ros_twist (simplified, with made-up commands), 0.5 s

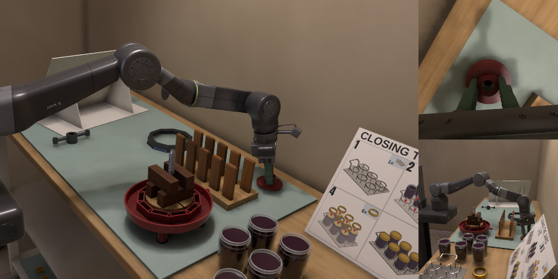R 813 -315 41, 15 -19 -97, -79 -62 0, 32. Base. Camera -44 -929 600, 63 66 -40, 75 -66 10

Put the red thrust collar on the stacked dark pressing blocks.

twist: {linear: {x: -0.009, y: 0.002, z: 0.158}, angular: {x: 0.00, y: 0.00, z: 0.02}}
gripper: {position: 0.023}
cmd_vel: {linear: {x: 0.000, y: 0.000}, angular: {z: 0.000}}
